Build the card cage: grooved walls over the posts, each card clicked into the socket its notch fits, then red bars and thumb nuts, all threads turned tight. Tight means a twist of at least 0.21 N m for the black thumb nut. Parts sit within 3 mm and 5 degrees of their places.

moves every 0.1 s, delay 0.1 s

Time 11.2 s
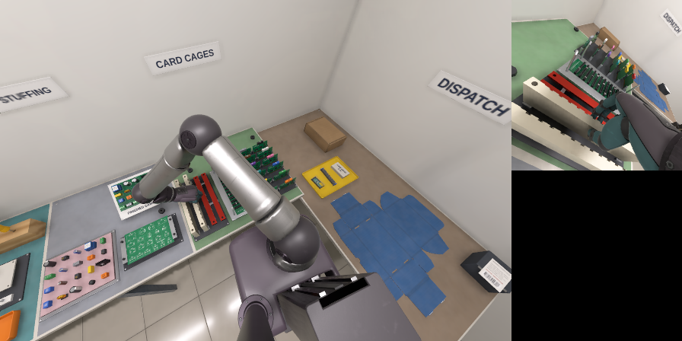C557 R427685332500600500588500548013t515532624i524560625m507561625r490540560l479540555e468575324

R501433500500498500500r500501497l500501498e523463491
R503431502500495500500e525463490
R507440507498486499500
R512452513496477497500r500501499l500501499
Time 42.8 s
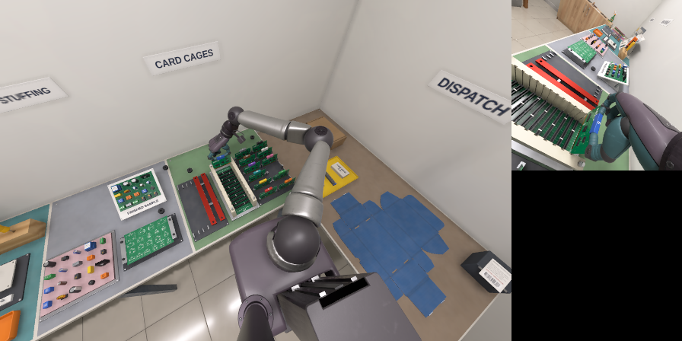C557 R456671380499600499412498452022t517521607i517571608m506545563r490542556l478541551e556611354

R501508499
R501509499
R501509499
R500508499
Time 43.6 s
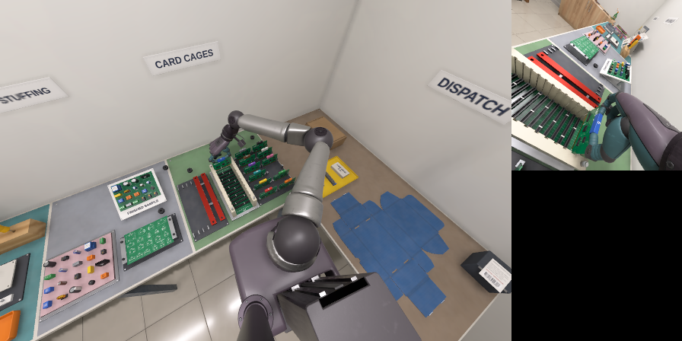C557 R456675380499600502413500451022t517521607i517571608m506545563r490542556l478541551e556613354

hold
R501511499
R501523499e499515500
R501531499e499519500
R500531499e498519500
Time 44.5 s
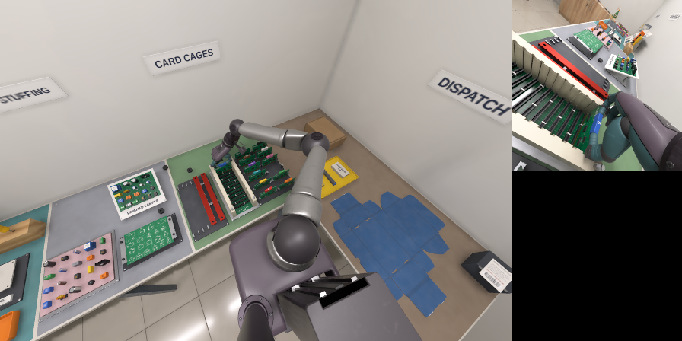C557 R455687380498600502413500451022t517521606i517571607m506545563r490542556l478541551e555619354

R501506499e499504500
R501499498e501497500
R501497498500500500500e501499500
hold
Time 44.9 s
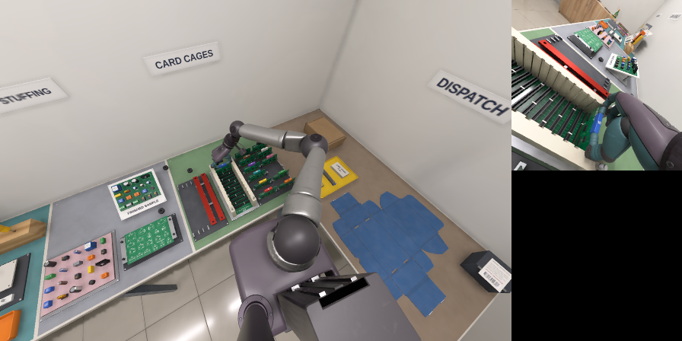C557 R455688380498600503413500451022t517521606i517572607m506545563r490542556l478541551e555621355

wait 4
R500500499t500505498i501494498
Rt500502499i500498499
Rt500499500i500501500
Rt500496500i500503500
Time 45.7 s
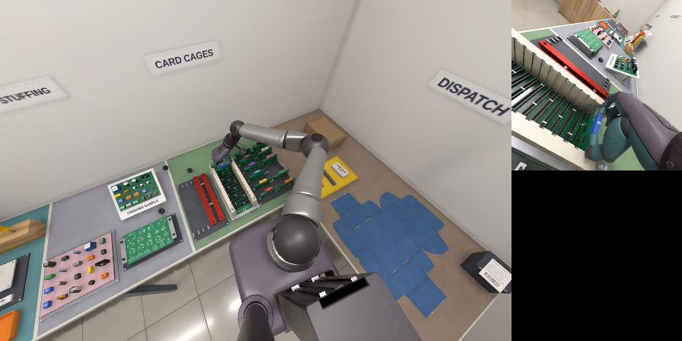C557 R456688380498600503413500451022t517521607i517572607m506545563r490542556l478541551e555620354

R500497499t498495501i499505500
R501492499t498495501i499506500m500499505r500500503l500500503
R506480498t499496500m500499506r500499504l500499503
R514471496t501499500i500502500m500500506r500500505l501498506
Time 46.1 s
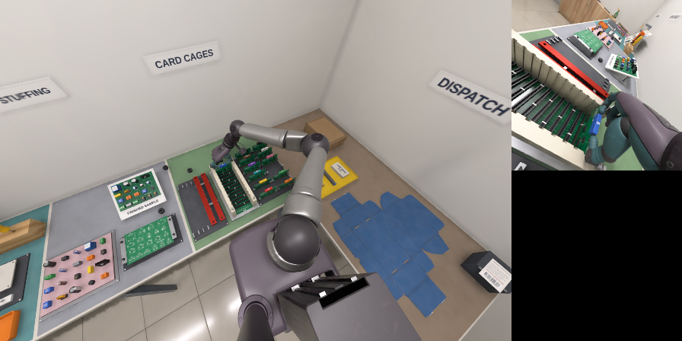C557 R456687380498600502413500451030t515515608i516578607m506544565r490542558l478541552e556620354

R532474491t501501499m500500506r500500504l500499503
R550483487i500499500m500500505r500500504l500500503e545490479
R564492483499501500500m500499504l500500502e555496471
R569496481m500500502e556500466
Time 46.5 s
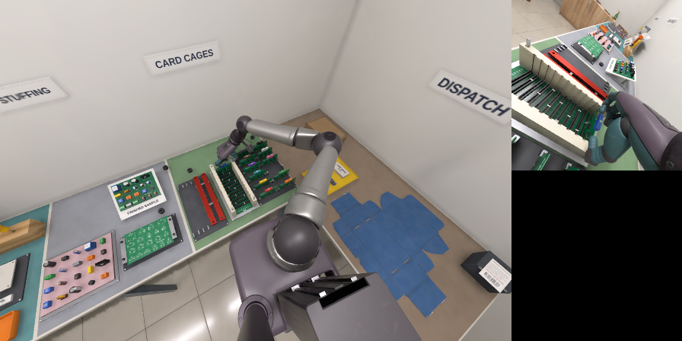C557 R467679377498600503413500451030t516516607i516578607m506544573r490542563l478540557e564615351

R570498480r500499502l501500501e555499462
R570498480499500500500l501500501e552499459
R571498480e549499456
R571498481498500499500r500499501e545499454
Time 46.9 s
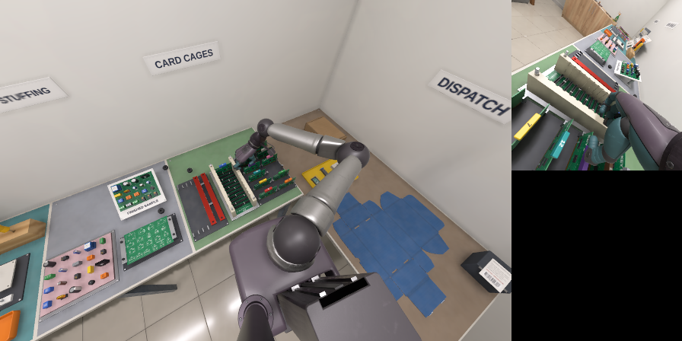C557 R492679370498600502412499452030t516516607i516578607m506544574r490541565l479540559e586614335

R570499480l500500501e542499452
R570499480e537499451
R570499480
R570499481499500500500
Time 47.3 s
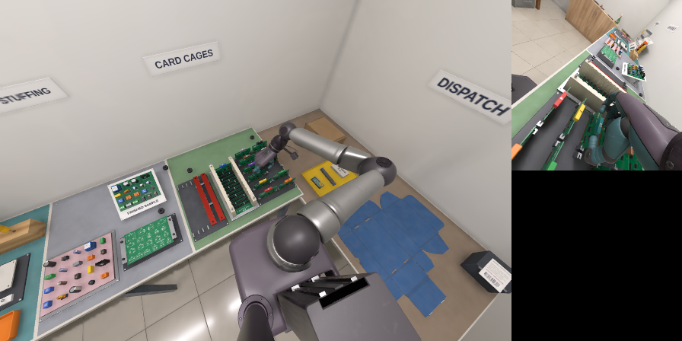C557 R512679365498600501412499452030t516516607i516578607m506544574r490540566l479539560e597614323

R569500481
R565504482e522502453
R550513485
R532521490
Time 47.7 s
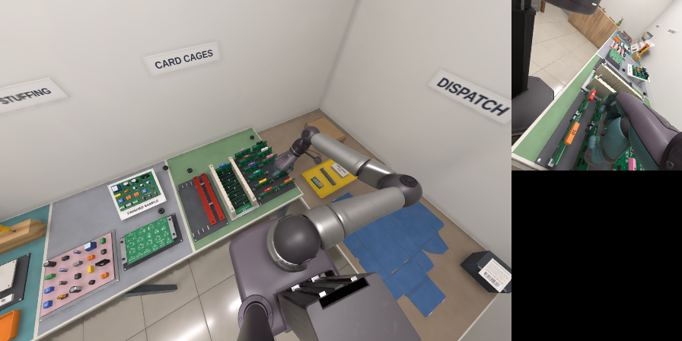C557 R535679360498600500412498452030t516516607i516578607m506544574r490540566l479539560e606613306

R515518494499500499500
R505511498
R501504499
hold
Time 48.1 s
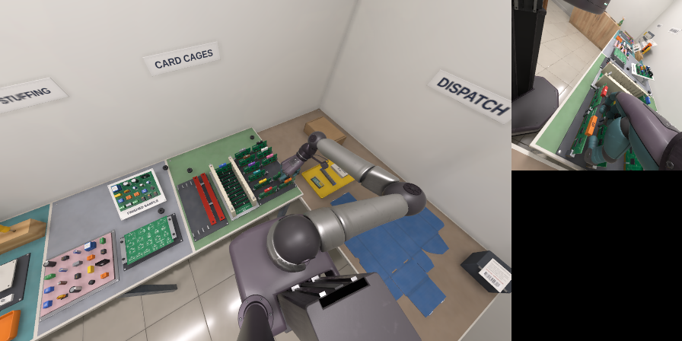C557 R540684358498600499412498452030t516516607i516578607m506544574r490540566l479539560e608616301

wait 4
R498499499
hold
hold
hold
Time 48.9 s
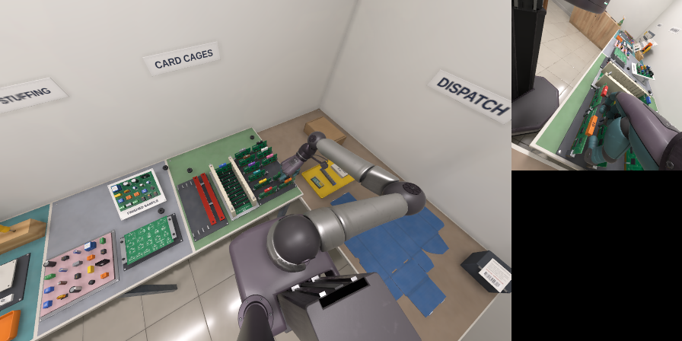C557 R540684358498600499412498452030t516516607i516578607m506544574r490540566l479539560e608616301

R499505499
R499510499
R499514499
R499513499500499500500t501505500i501495500
R499509499
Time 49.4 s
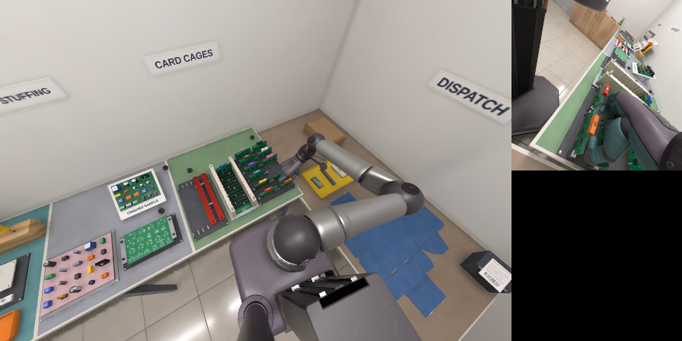C557 R540687358498600499412498452030t516516607i516578607m506544574r490540566l479539560e608617301

Ri501495500
Rt500503500i500496500
Rt500499500i500499500
Rt499502499i500496499m500500498r500501498l500500498
Rt500505499i501494498m500500497r500500497
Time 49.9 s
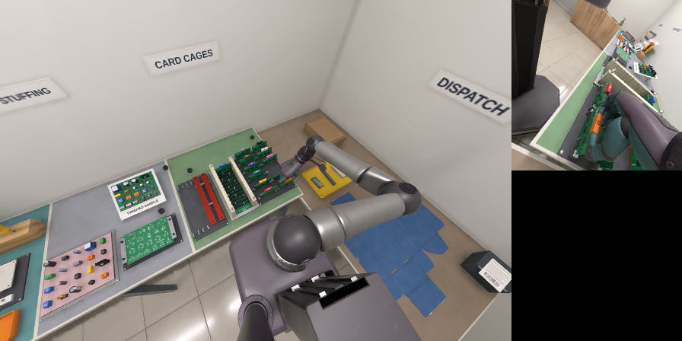C557 R540689358498600499412498452023t517520607i517573608m506544574r490540566l479539560e608618302

Rt500506499m500500497l501500497
R499498499t501508498i501493498m500500497r500500497
R499485499m500500497r500500497l501501498e501496498
R499469499i501492498m500500497r500500497l500500498e502487496
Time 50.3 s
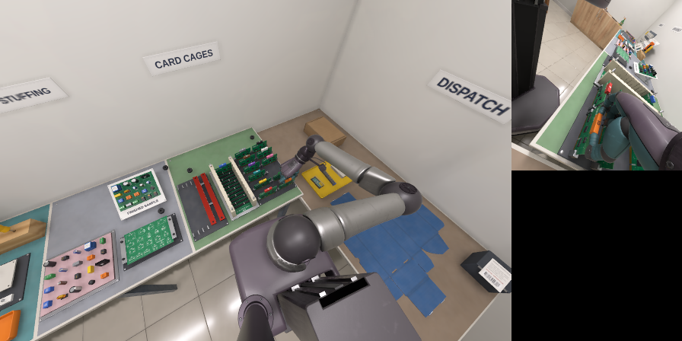C557 R540689358498600499412498452022t516521606i517572607m506544570r490540562l479540556e607618302

R500448499m500500497r500500497l500500498
R497435499m500500497r500500497l500500498e501469496
R479437503
R458449507m500500497r499501498l500501498
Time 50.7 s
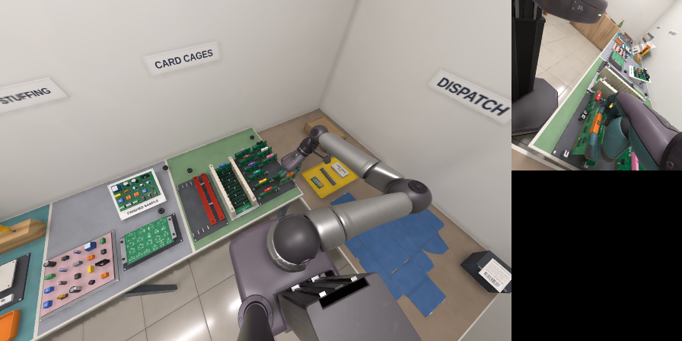C557 R539670358498600500412498452022t517521607i517571608m506544566r491540559l479540554e608609301

R436469512
R422484516e473490554
R415495517m500501498r500501499l500501498e465498562
R413498518
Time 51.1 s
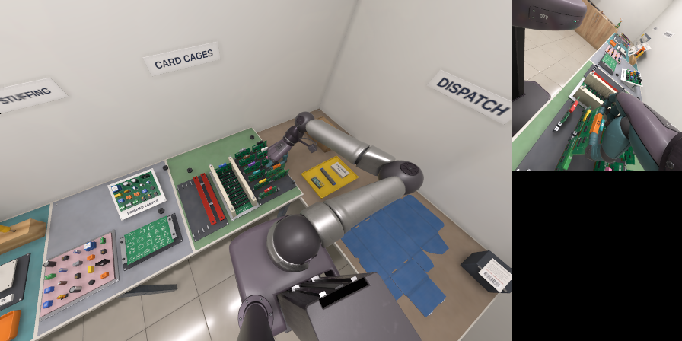C557 R520663362499600499413499452022t517521607i517571608m506544564r490541557l478541552e603604312

R412499517
R413500517r500501499
R413500517e443500555
R414500517e437502552
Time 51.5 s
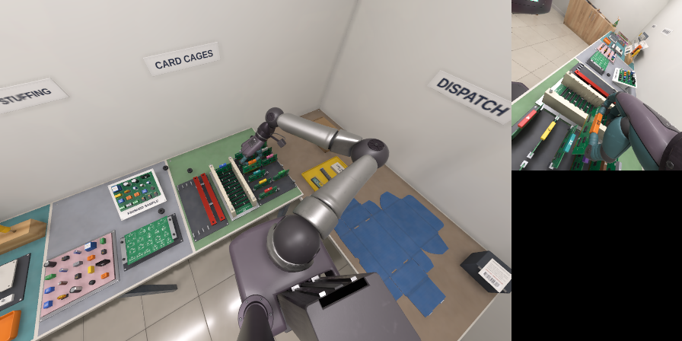C557 R488663369499600499413498451022t517521607i517571608m506545562r490542556l478542551e583604337

R417500517e437502545
R424501515e439503538
R442508511
R461515507
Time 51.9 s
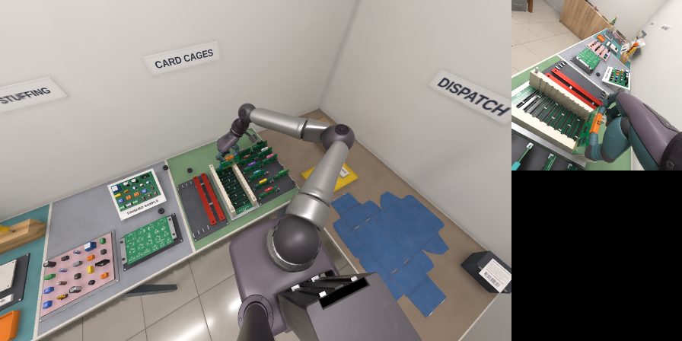C557 R463663374499600499413498451022t517521607i517571608m506545562r490542556l478542551e564604350

R480521504
R492523502
R498517500
hold
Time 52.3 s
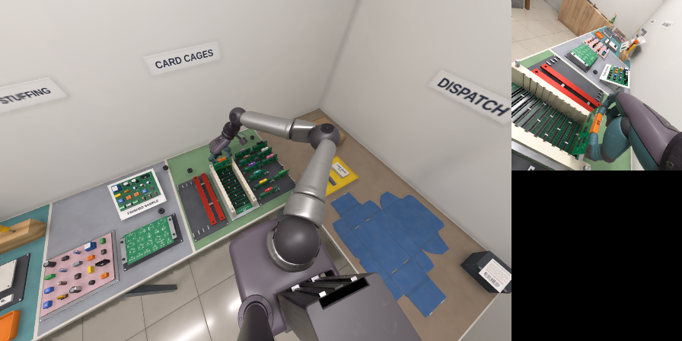C557 R458670375499600499412498452022t517521607i517571608m506545562r490542556l478542551e559608352

R501503499
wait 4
R501499499
hold
R502499499
hold
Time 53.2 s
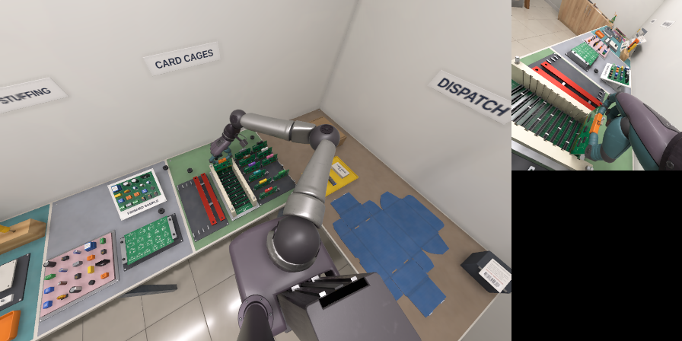C557 R458671375498600499412498452022t517521607i517571608m506545562r490542556l478542551e559608352

hold
hold
R499502500499500499500
R498505500498500498500
R498508500
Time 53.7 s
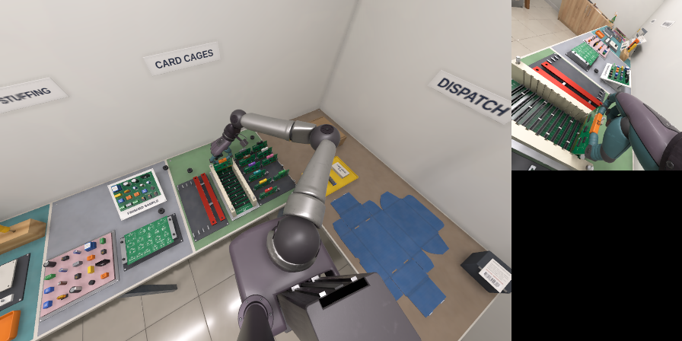C557 R458671375499600499412498452022t517521607i517571608m506545562r490542556l478542551e559608352

R499509500
R500509499
R500509499
hold
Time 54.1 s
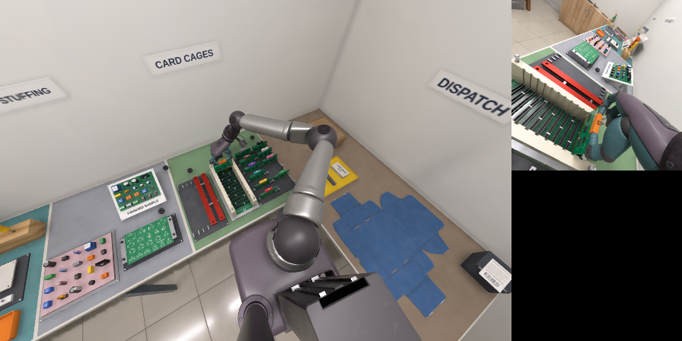C557 R458674375500600497412499452022t517521607i517571608m506545562r490542556l478542551e558609353

hold
hold
hold
R501512499
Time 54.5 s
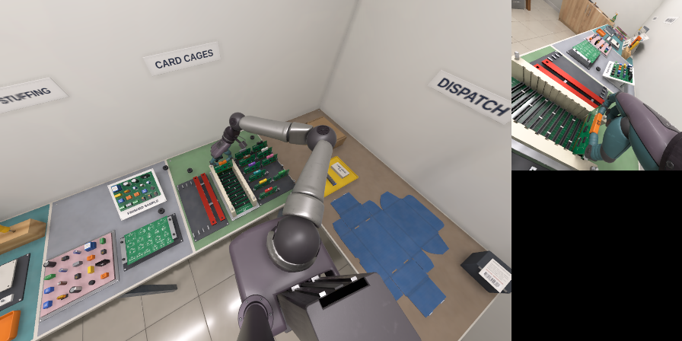C557 R458676375500600497412499452022t517521607i517571608m506545562r490542556l478542551e557610353

R501523498e499516501
R501531498e497520502
R500530499e497521501
R500526499
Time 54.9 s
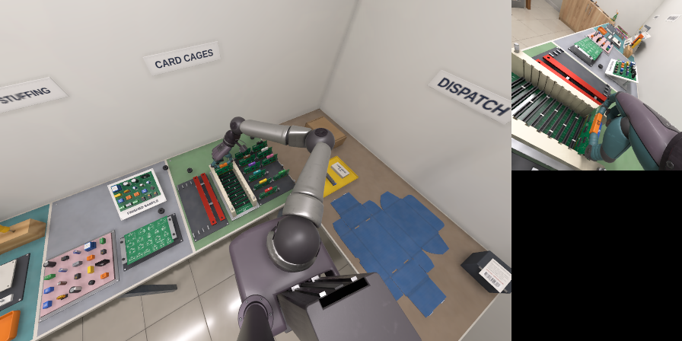C557 R458682375500600497412499452022t517521607i517571608m506545562r490542556l478542551e557613353

R500521499
R501517499
R500514498
R500506499
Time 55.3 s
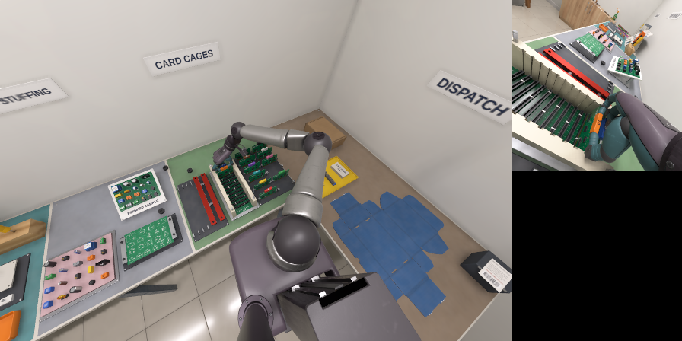C557 R458689376500600498412499452022t517521606i517572607m506545562r490542556l478542551e556618354

R500499498
R500497498
hold
hold
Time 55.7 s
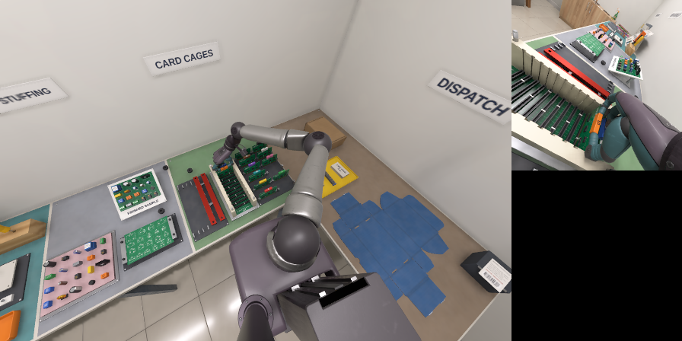C557 R458688375500600498412499452022t517521606i517571607m506545562r490542556l478542551e556617354

hold
R500500499t500504499i501496499
R500501499t500500499i500499500
Rt500498500i500502500
R500500499t498496500i499504500
R500497499t498495501i499506500m500499503r500499502l500499501
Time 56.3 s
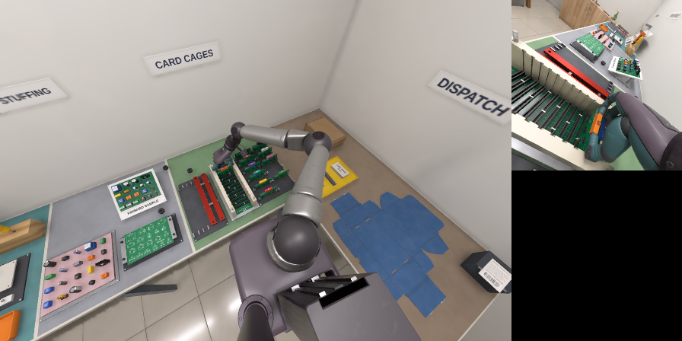C557 R458688375500600497412499452025t516519606i517573607m506545562r490542556l478542551e556617354

R501492499t498495501i499506500m500499506r500497503l501498505
R504481500t500497501r500499506l500499504
R511472501t501500500i500501500m500500506r500499504l501498504
R529473504m500500506r500500503l500499504e524490490
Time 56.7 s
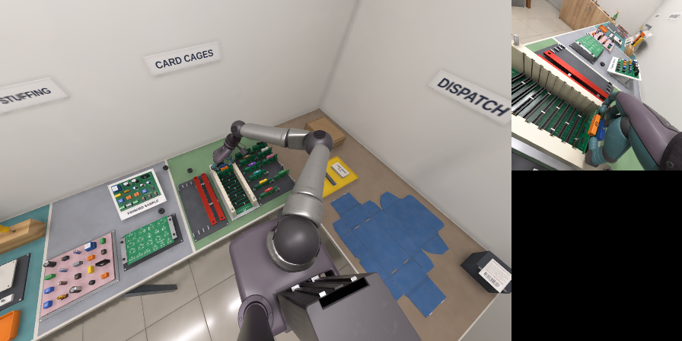C557 R458685375500600497412499452032t515515607i516579607m506544568r490540561l478540555e557616354

R547481508501500501500i500499500m500500505r500500502l501499504
R561490511m500500503r500500502l500500503
R567495511501500501500r500500502
R568498511r500500502e542503474
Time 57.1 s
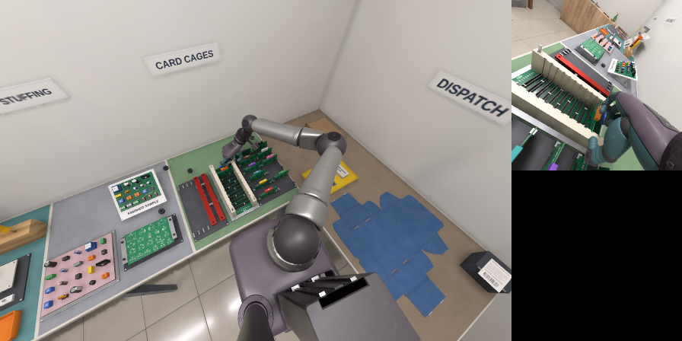C557 R473680378499600498412499452030t516515607i516578607m506544574r490540564l479539559e567614349

R564503510501501501500r500500502
R548512508
R531520505
R515518502
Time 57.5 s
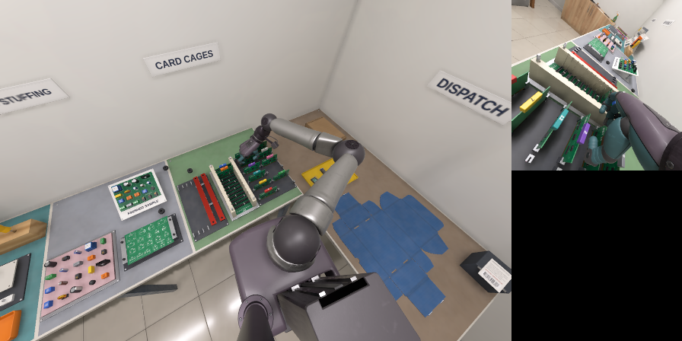C557 R492681382498600499412498453030t516516607i516578607m506544574r490540566l478539559e579615341

hold
hold
hold
hold
R499505499
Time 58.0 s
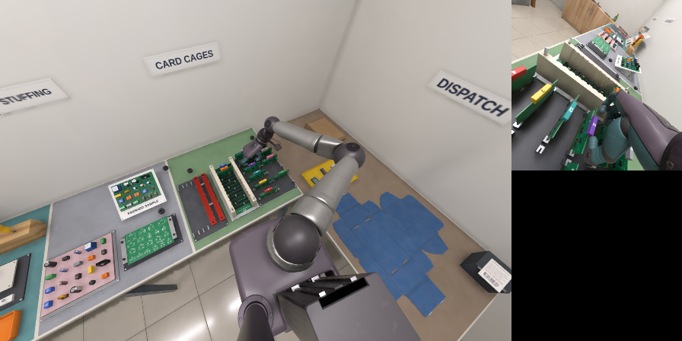C557 R495685382498600499412498453030t516516607i516578607m506544574r490540566l478539559e581617340

R499510499
R499514499500499500500
R499513499t501504499i501495500
R499509499
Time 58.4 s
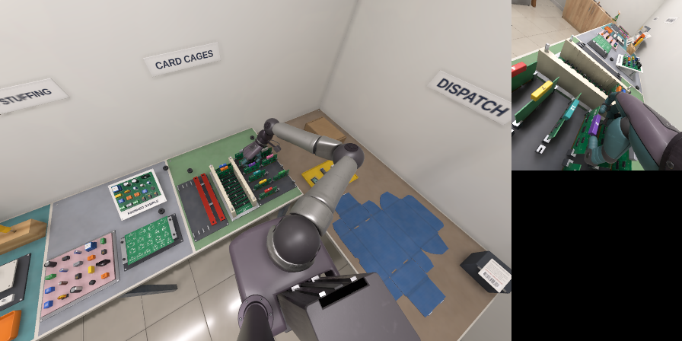C557 R494688382498600499412498452030t516516607i516578607m506544574r490540566l478539559e580618340

R500505499t501505499i501495500
Rt500504500i500496500
Ri499500500
Rt500499500i500499500
Rt500501500i501496499m500500499r500500499
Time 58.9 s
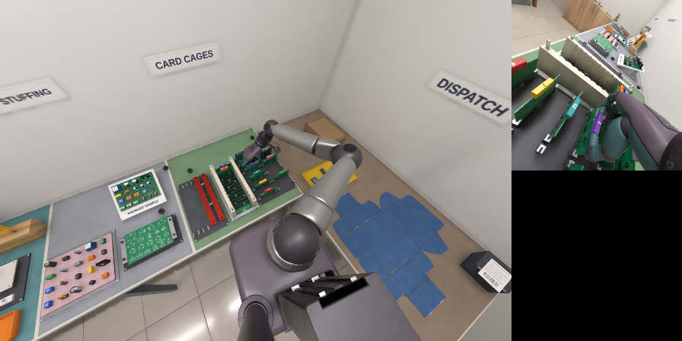C557 R494690382498600499412498452023t516520606i517573608m506544574r490540566l478539559e580619340

Rt500504499i501493498m500500497r500500497l501500497
R500498499t500506499i501493498
R500486499m500500497r500500497
R500470499t501507499i501492498m500500497r500500497l501501498e503486499
R500451499m500500497l501501498e503477498
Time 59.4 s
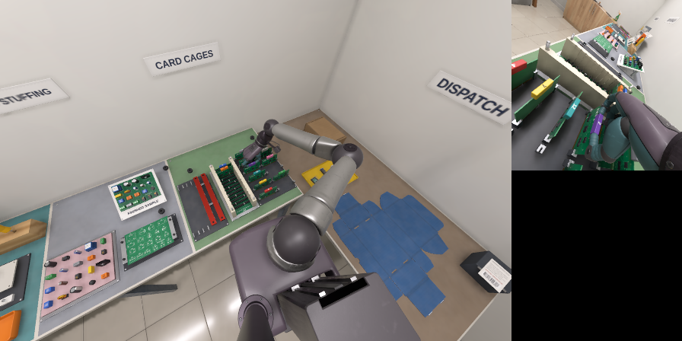C557 R494688382498600499412498452022t516521606i517571607m506544570r490540562l479539556e580619340

R497438498m500500497r500500497l500500498e502472498
R484437493m500500497r500500497l500500498e496470502
R466446487
R446465480m500500497r500501498l500501498
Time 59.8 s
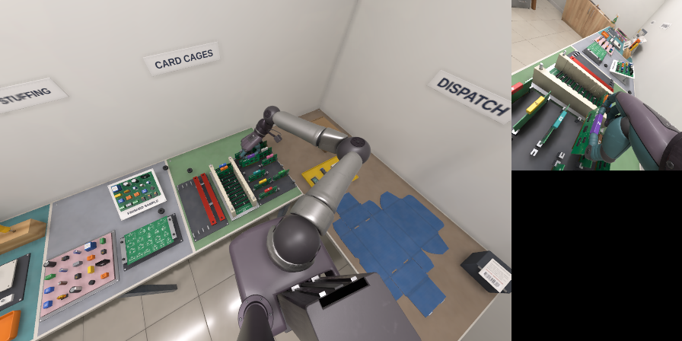C557 R492669382498600500412498452022t517521607i517571608m506544566r491540559l479540554e581610340

R433482476
R429493475e461492524
R434500476m500501498r499501499l500501499e462497522
R451507482e469502517
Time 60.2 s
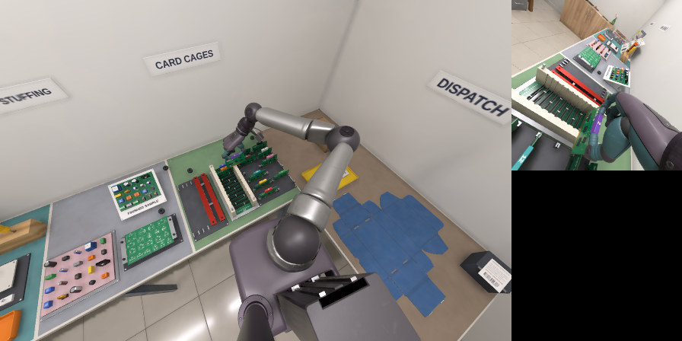C557 R471663375499600499412498452022t517521607i517571608m506544564r491541557l479541552e571603346

R468515488e478506512
R484521493r500502499e489512507
R494522496
R499516498
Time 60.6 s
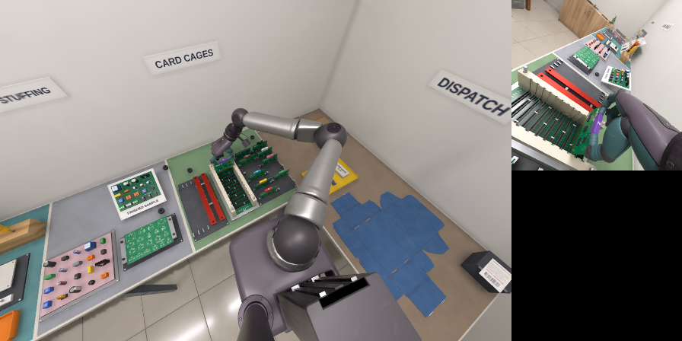C557 R461667371499600499412498452022t517521607i517571608m506545562r490542556l478541551e563604350

hold
hold
hold
hold
R500502499502500500500
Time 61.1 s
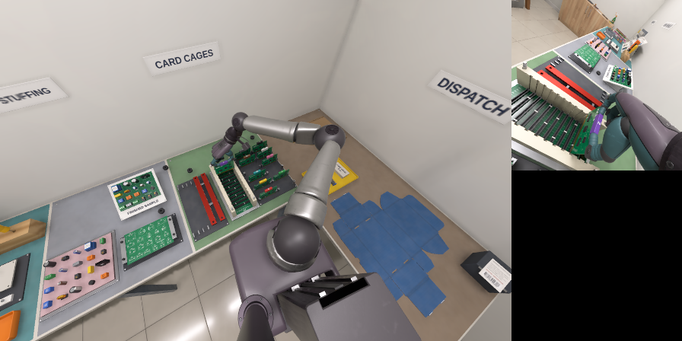C557 R460671371498600499412498452022t517521607i517571608m506545562r490543556l478541551e563607351

R500505499503499499500
R500508499
R500509499
R500509499501500500500
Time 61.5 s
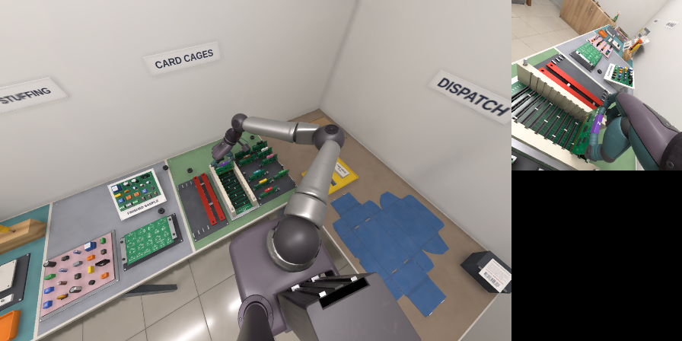C557 R460673371499600502413500451022t517521607i517571608m506545562r490543556l478541551e563607351

R500509499
hold
hold
Rt499508498
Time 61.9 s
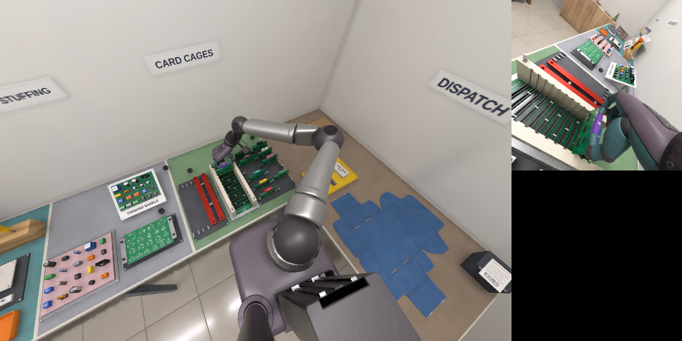C557 R460675371499600502413500451022t517521607i517571608m506545562r490543556l478541551e562608351

R501500499
hold
hold
R500511499
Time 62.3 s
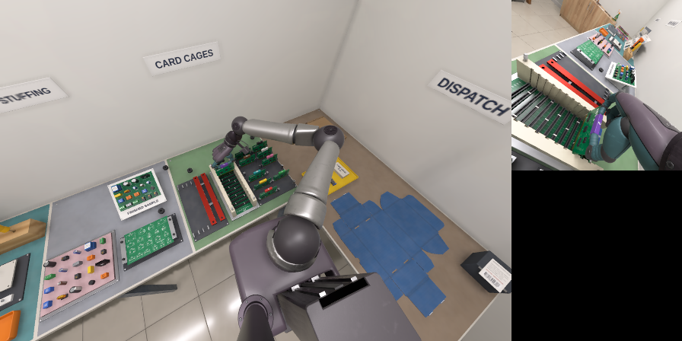C557 R460676371499600502413500451022t516521607i517571608m506545562r490543556l478541551e563608351

R500523499
R500531498
R501531499501500500500e498519502
R501526499
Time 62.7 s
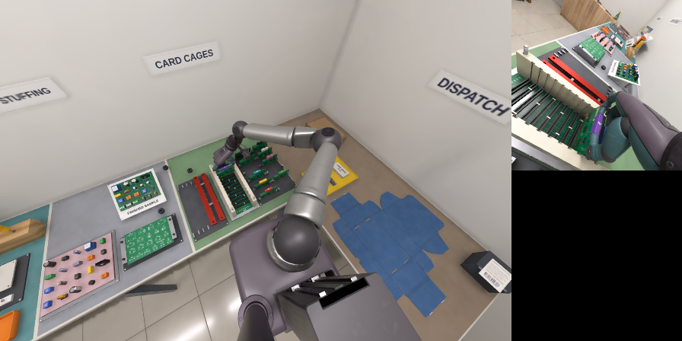C557 R460683371499600502413500451022t516521607i517571608m506545562r490543556l478541551e562611351

R501521499
R500516499
R501514499
R501506499
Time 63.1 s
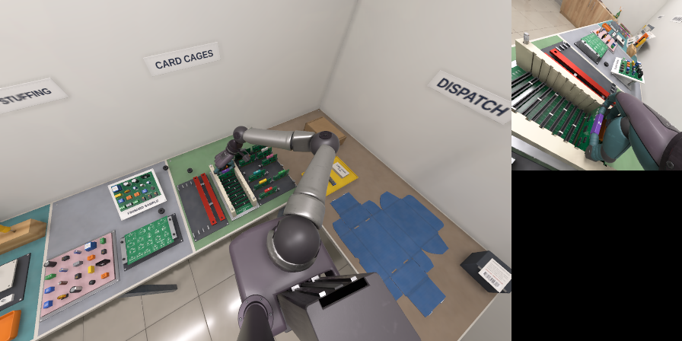C557 R460689371499600503413500451022t516521606i517571607m506545562r490543556l478541551e561615352

R500499498t501507498
R500497498
hold
hold
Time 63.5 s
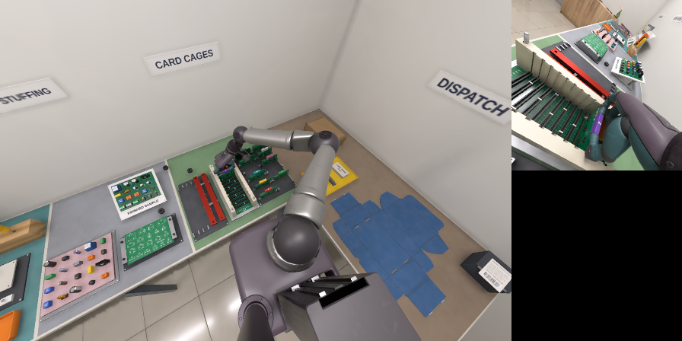C557 R460688371499600503413500451022t516521606i517571607m506545562r490543556l478541551e561615352

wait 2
R500500499t500505498i501494498
R500501499t500502499i500498499
Rt500499500i500501500
R500500499t499497500i499503500
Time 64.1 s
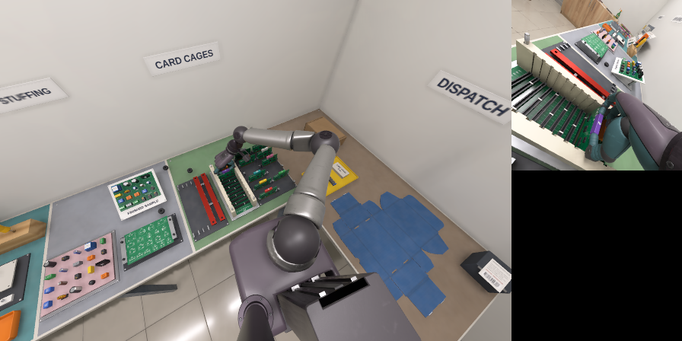C557 R460688371499600503413500451023t516521607i517572607m506545562r490543556l478541551e562615352

R500497499t498495501i500505500
R501492499t498494501i499507500m500499505r500499502l500499502
R505481498t500497500m500499506r500498506l500498505
R512471496i500502500m500501507r500499504l500499504e514487493
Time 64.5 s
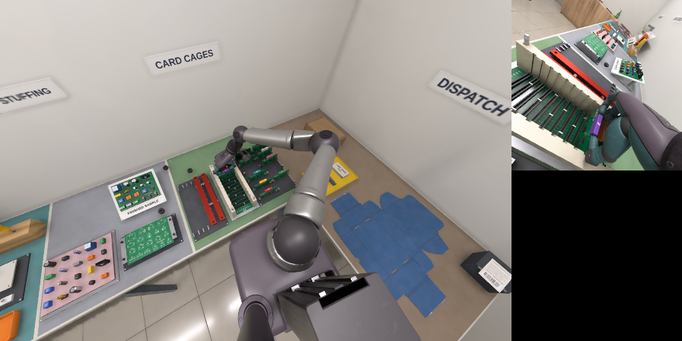C557 R461686371499600503413501451032t515515607i516579607m506544566r490542559l478540553e562613351

R530473490499500500500t501501499m500500506r500499503
R547482485i500499500m500499505r500500502l500500502
R561491481498501500500m500499504
R566495479r500500502e554497461
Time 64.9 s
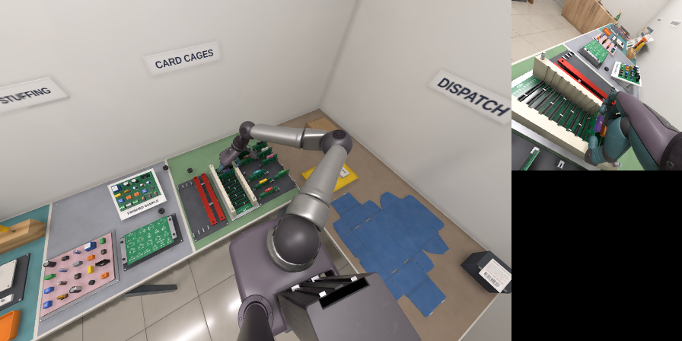C557 R471679368499600502413500451030t516516607i516578607m506543573r490541562l478540556e569610348

R568497479r500500502l501500502e554501456
R568498479498500500500r500500502e551502453
R567500479r500500502
R563504480498500500500l500500501
